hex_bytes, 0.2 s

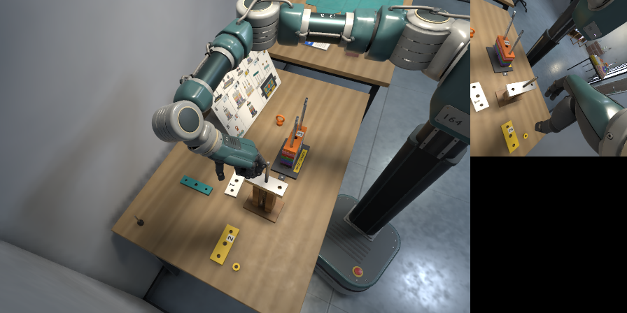R -8 555 336, 4 99 -12, 98 -2 18, 58, tips 15 0 124, 21 73 126, 4 73 125, -10 40 59, -21 38 54. Base. Camera 868, -3 82 57, 100 4 0

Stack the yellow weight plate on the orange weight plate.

7DD7C78CD8027FE838647800800800800800800800800800800800800800800800800800800
